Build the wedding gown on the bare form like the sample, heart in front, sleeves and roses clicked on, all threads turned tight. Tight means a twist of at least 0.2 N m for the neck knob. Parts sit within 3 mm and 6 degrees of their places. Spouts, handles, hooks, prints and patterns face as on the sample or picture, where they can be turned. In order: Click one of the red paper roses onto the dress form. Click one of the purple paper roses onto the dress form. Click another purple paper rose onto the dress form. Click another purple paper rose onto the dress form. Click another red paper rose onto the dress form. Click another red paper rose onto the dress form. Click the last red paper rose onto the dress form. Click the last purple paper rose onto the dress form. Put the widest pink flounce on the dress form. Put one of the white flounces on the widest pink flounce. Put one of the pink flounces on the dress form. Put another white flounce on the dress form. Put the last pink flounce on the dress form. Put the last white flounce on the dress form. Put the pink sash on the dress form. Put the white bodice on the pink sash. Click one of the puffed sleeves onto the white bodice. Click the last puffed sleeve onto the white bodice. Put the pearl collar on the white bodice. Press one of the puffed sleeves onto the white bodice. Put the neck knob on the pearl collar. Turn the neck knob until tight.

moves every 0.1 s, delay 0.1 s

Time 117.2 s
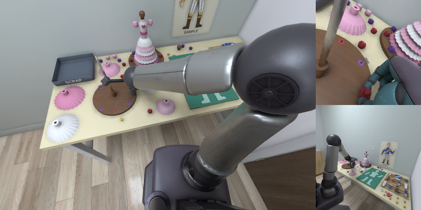C559 R470632346490600499483499599008t515530624i515562625m506545563r490543556l478542551e538530273

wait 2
R501502499
R501498499
R501497499
hold
R501498499
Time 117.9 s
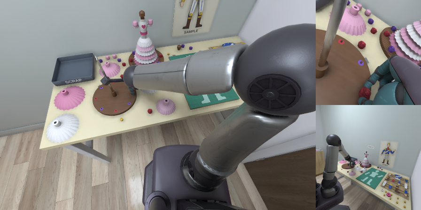C559 R470631345490600499483500599008t515530624i515562625m506545563r490543556l478542551e539530273

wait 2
R501498499t501512497i502489496
R501497500t500504499i500496499
R501496500t500499500i500501500
R501494500t500499500
R503486500t500497500i500503500
R505477502500501501500t500495500i500505500m500500501
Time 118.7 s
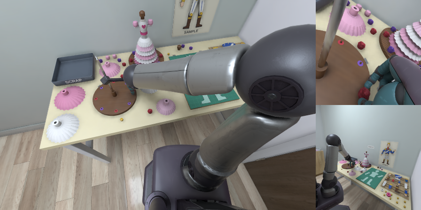C559 R470630345490600499483500599011t515529624i515563625m506545563r490543556l478542551e539530272

R511471509500502501500t500493500i500508500m500501503r500499502l500500503
R517470517500503501500m500499507r500498506l501498505
R527476529500504501500m500500506r500498504l501497506
R534482539500505501500m500500505r500498506l501499503
R540490547500506502500m500499505r500499505l500500502
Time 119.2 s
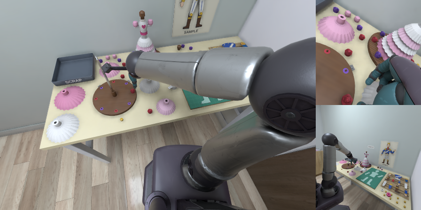C559 R475620351489599499486500599021t515522624i515571625m506544569r490541560l478540555e541529266

R541495551500506502500l500500502
R542499552500506502500
R542501553500506501500r500500501
R542503552500507501500l501500501
R541503553500506501500
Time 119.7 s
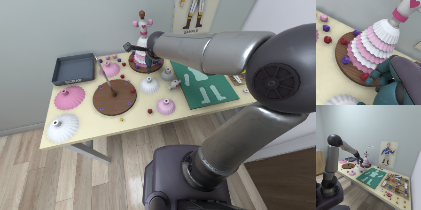C559 R492618372487599499495500600021t515522624i515572625m506543574r490540565l478540558e543530275

R541503552500506502500e516512537
R541503553501506502500l500499501e517514537
R541503553501507502500e517516537
R540503553501506501500
R540502552501506501500
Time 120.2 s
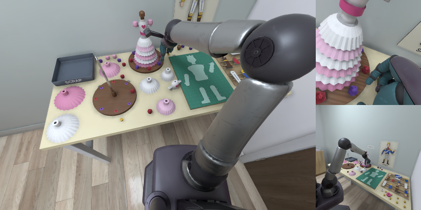C559 R509620395484599500504500600021t515522624i515572625m506543574r490540566l478539560e549536291

R541502552501506501500
R541502552501507502500
R541503552501507502500
R540504552501506502500
R540505551501506501500
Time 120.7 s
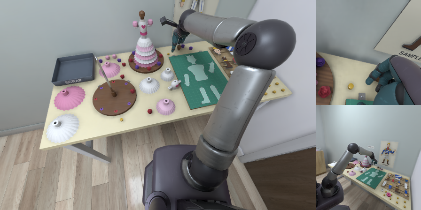C559 R526621418482598502513500599021t515522624i515572625m506543574r490540566l478539560e556545306

R540506550501506501500
R537508546501506501500
R529510536
R521510525500503501500
R512507513
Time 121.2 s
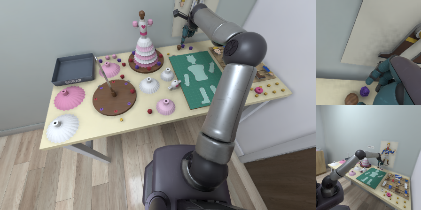C559 R541624438481598504521500598021t515522624i515572625m506543574r490540566l478539560e560560321

R506503505
R502500500501501500500
R501499499
hold
hold
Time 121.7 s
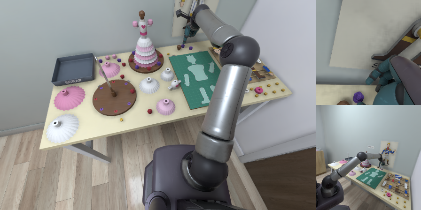C559 R544626442480598504523500597021t515522624i515572625m506543574r490540566l478539560e560564324

R500508499
R499516499
R499521499
R499520499t500504500i499495500e504507504
R500515499
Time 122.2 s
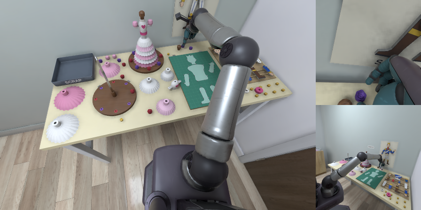C559 R544630442480598505523500597021t515522624i515572625m506543574r490540566l478539560e560564325

R500510499t500504500i500495500
Rt500503500i500494500
R500501499t500503500
Rt500503500i500495500
Rt500503500i501494500
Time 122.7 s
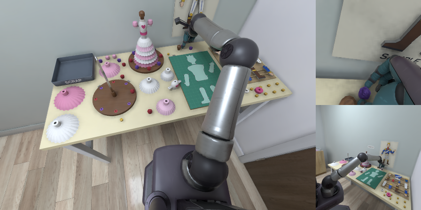C559 R544635442480598505523500597012t515527624i515564626m506543574r490540566l478539560e561566325

Rt500501501i500498500
Rt500505499i501494498l501500499
Rt501511497i502489496m500500497r500500497l501500497
Rt502516495i503485494
R499499498i502486495m500500497r500500497l501500497
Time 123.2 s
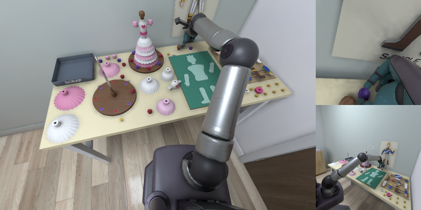C559 R544635442480598505523500597009t515528624i516561625m506543573r490540565l479539559e561566325

Rt502516495i502485495m500500497r500500497l501501497
Rm500500497
Rm500500497r500500497l500500498
Rm500500497r500501497l500500498
hold
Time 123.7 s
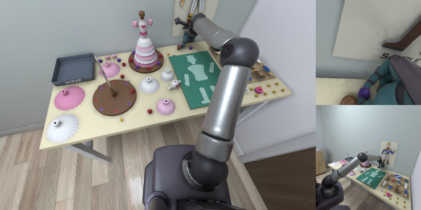C559 R544635441480598505523500597008t515530624i515561625m507544568r490540561l479540555e561566325

Rm500500497r500501498l500501498
R501496497
R502488494500499500500m500500497r500501498
R504482484500497500500
R504479469500494500500m500501498r500501499l500501499
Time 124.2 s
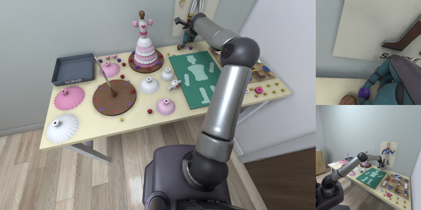C559 R544634441480598505523500597008t515530624i515561625m507544564r490541557l478540552e561565324

R501480455500491500500
R494481445500488500500
R484483442500487500500t502515496r499501499
R475484442500486500500
R467486444500486500500
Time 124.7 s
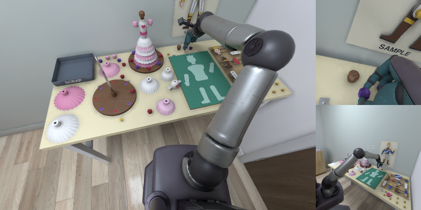C559 R543626423480598502510500599009t515530624i515561625m507545562r490542556l478541551e567551310

R460487448499486500500
R455488452499486500500e498482471
R452489455499486500500e496486476
R450490458500486500500e495488479
R447491460500487501500
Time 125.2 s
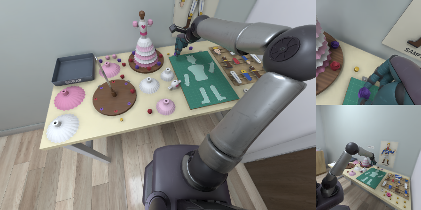C559 R526620401481598498490500599009t515529624i516561625m507545562r490542556l478541551e567541295

R445492462500487500500
R444493464499486500500
R444495465499486500500
R444496466500486501500
R443498466500486501500
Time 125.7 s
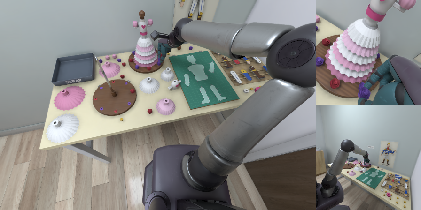C559 R503617386481598494470500595009t515529624i516561625m507545562r490543556l478541551e562537289

R443499466500486501500
R442501466500486500500
R443504466500487500500
R444506466500487500500
R448509467500488500500e487504514
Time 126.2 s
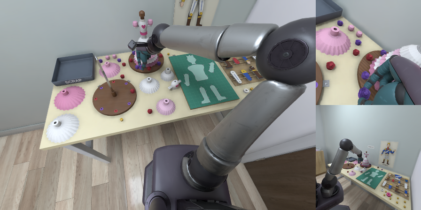C559 R478617371483598491451500587009t515529624i516561625m507545562r490543556l478541551e556536290

R456511471500489500500e489505514
R467512477500491501500e491504513
R479509484500494501500
hold
hold
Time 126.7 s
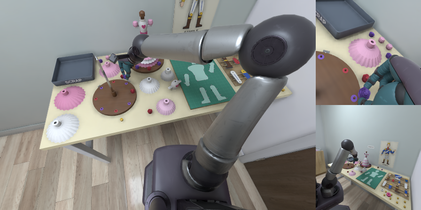C559 R461622360484598488439500579009t515529624i516561625m507545562r490542556l478541551e551537294

hold
hold
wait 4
R502506500
R502513501
R502517501
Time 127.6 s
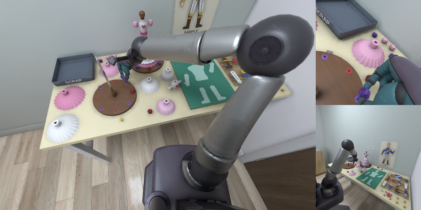C559 R460624360484598488438500579009t515529624i516561625m507545562r490543556l478541551e551538295

R501517500
R501514499
R501511499
R501509499
R501508499
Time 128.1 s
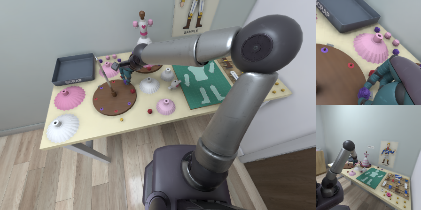C559 R460630360484598488438500579009t515529624i516561625m507545562r490543556l478541551e549539298

R501509499
R501510499
R501510499
hold
hold
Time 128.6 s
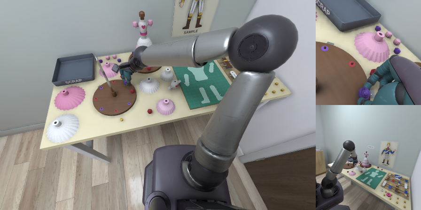C559 R460632361484598488438499579009t516529624i516560625m507545562r490543556l478541551e548540299

hold
R501503499
R501498499
R501497499
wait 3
R501497499
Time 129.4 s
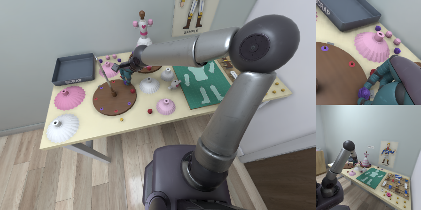C559 R460631360484598488438500579009t516529624i516560625m507545562r490543556l478541551e549539298

hold
R501497499
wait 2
R501497499t500508498i501492497
R501496500t500499500i500499500
R501495500t500498500i500502500
R502494500t500499500i500501500
R506487501t500498500i500503500
R512479503t500493500i500510500m500499503r500499502l500499501
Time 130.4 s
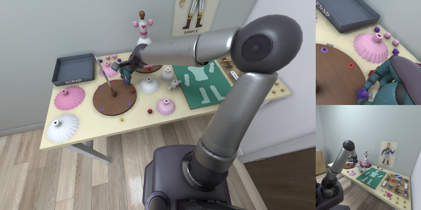C559 R460630360484598488438500579012t515527624i515562626m507545562r490543556l478541551e549539298

R525473509500502499500t500494500m500499504r500499504l500499503
R539473514501503499500m500498507r501497505l501497504
R552478521501504499500m500499507r500499506l501499505
R559484526501505499500m499500506e532503490
R562491531500505499500m499501504r500501503l500500502e532507497
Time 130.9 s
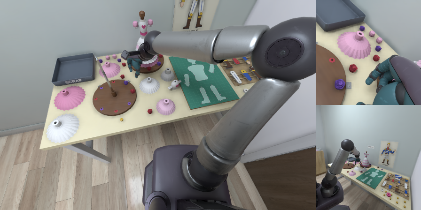C559 R474620366485598490441500581021t515521624i515572625m507543571r490540562l478539556e557537292

R562495535500505499500m500501503r500500502l500500502
R560498538501505499500r500500502
R557501541501505498500m500500501r500500502l501500502
R555502543501505498500
R554503546501505498500
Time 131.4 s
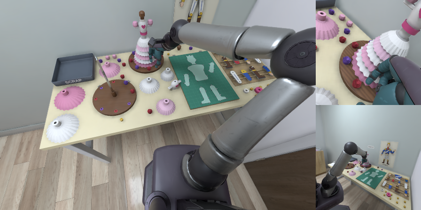C559 R499619382486599491447500585022t515521624i516572626m506544574r490540566l479539559e569541293

R553504547501505498500
R551505549501505498500
R550505550501504499500
R549505550501504499500e514529529
R550505550501505498500e512530529
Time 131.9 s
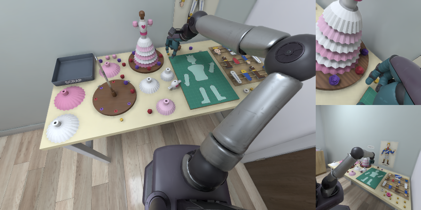C559 R521621403487599493453500588022t515521624i516572626m506543574r490541566l479539560e576550302

R549505550502505498500
R549505549502505498500
R550505548501505498500
R550505545501505498500
R549506542501505498500
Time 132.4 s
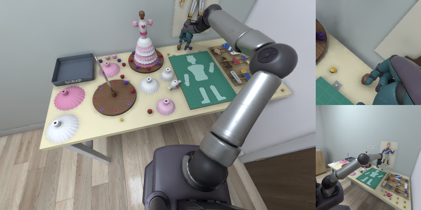C559 R542623424489599495459500591022t515521624i516572626m506543574r490541566l479539560e579563315

R541507532501504499500
R530507523501503499500
R518505512
hold
hold
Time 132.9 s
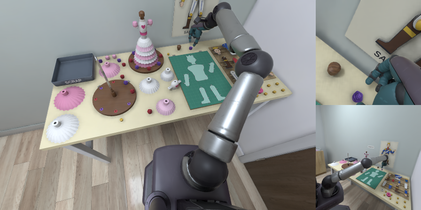C559 R556626436490599496464500593022t515521624i516572626m506543574r490541566l479539560e578575324

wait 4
R499499499
hold
hold
R498507498
R498515498
R498520498
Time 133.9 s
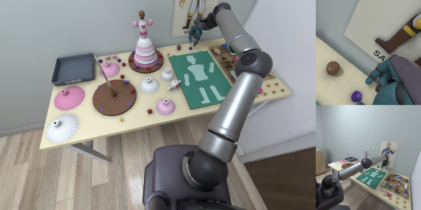C559 R556627436491600497464500593022t515521624i516572626m506543574r490541566l479539560e578576325

R499520499t500505500i500495500
R499515499
R499510499i500495500
Rt500504500i500495500
Ri500495500
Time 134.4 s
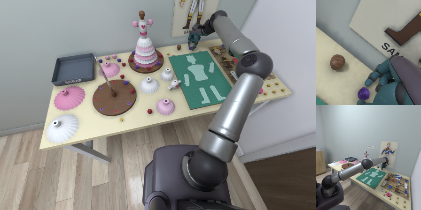C559 R556634436491600496464500593015t515525624i516568626m506543574r490541566l479539560e579577325

Rt500504500i500494500
Rt500504500i500494500
Rt499500500i500498500
Rt500506499i501493498m500500499r500500499l500500499
Rt501512497i502488496m500500497r500500497l500500498
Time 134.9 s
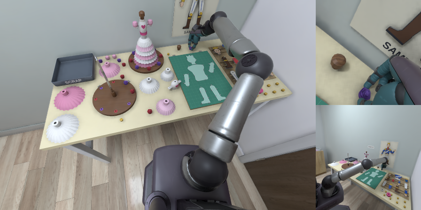C559 R556635436491600496464500593010t515528625i516562626m506543574r490541566l479539560e579577325

R500499499t501517495i502485494l501500497
R498494497m500500497r500500497
R495487494t501517495i502485495m500500497r500500497l501501497
R488479485500498500500t501515496i502487496m500500497r500500497
R478475474500495500500t501510498i501492498m500500497r500500497l500500498
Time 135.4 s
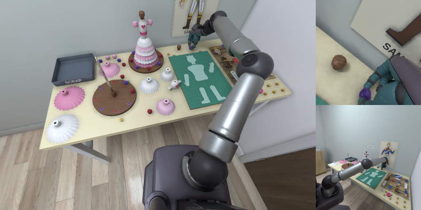C559 R555633435491600496464500593008t515529624i516561625m506544570r490540562l479539556e579576324

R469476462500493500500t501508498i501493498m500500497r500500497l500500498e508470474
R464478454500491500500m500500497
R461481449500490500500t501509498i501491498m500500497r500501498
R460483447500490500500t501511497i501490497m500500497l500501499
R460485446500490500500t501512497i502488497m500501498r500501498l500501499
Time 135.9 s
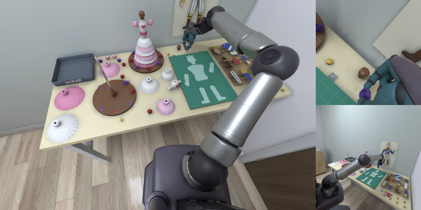C559 R543624420491600496455500589009t515529624i515561626m506544566r490541558l479540553e582563313

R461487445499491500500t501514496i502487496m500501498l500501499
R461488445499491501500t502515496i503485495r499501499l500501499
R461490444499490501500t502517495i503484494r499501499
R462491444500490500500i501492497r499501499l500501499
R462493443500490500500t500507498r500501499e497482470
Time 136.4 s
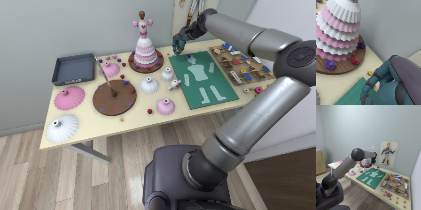C559 R526618397492600495443500582000t516540622i518551623m506545563r490542557l478541551e581550299

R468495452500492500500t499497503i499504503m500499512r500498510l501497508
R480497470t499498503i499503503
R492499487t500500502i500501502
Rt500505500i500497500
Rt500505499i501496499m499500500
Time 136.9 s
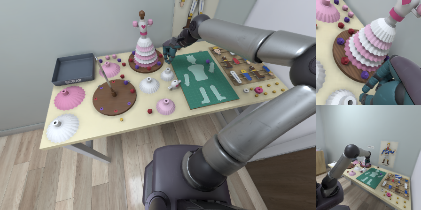C559 R515616381493600494435500576000t515538625i516554626m506544574r490540566l479539559e580544289

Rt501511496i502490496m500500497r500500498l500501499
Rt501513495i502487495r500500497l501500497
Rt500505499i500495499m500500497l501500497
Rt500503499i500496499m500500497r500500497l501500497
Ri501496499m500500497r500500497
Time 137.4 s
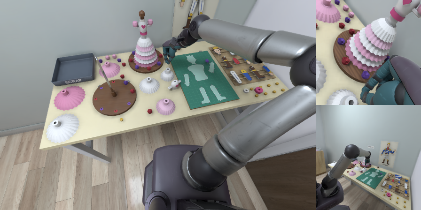C559 R514616381492600494435500576000t515541624i517552626m506544572r490540563l479539557e580545289

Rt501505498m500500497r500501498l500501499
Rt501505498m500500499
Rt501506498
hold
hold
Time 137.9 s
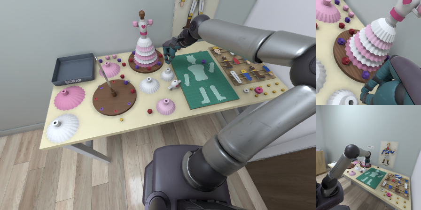C559 R515616381492600494435500576000t515540624i517551626m506544568r490541561l479540555e580545289

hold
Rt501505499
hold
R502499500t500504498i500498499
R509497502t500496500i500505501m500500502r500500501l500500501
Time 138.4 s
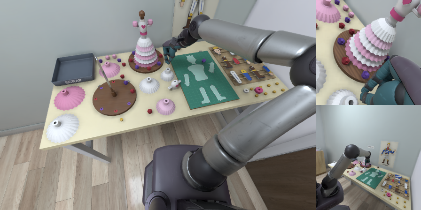C559 R515616381492600494435500576000t515540625i517551626m506544568r490541561l479540555e580545289

R517496504499502501500t500485500i498519502m500500504r500499503l500500503
R524495506498506503500t500481500i498523501m500500505r500499505
R529496508496510506500i498518500m500500504r500499503
R535498511494514508500i499510498r500500502l500500502
R540501513493516510500t500498500
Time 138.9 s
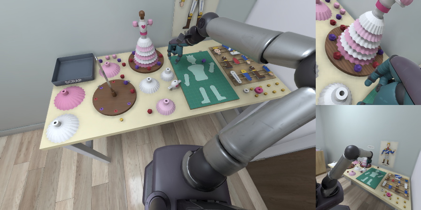C559 R523615383488599492441499581021t515521624i515570627m506544574r490540565l479540558e582546288

R542503514493517511500i500502499
R543505514494518512500l500499501
R543507514494518513500t500501500
R543509514495519513500
R542510514496518513500
